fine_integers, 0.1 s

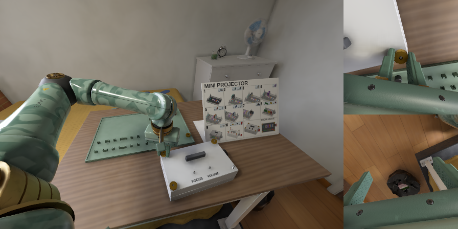R 401 -442 981, 0 0 -100, -56 83 0, 110. L 416 256 884, 0 0 -100, -41 91 0, 22. Base. Head 36 35. Camera 183 51 1285, 66 47 -58, 58 -81 0
40120,-44193,98080,9168,-30015,-19,11000,41641,25568,88447,6529,-30725,-25,2210,0,0,0,6196,6173

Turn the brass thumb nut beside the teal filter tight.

40133,-44192,98079,9166,-30015,-19,11000,41683,25564,88407,-1867,-31353,-28,0,0,5,-2,6194,6175
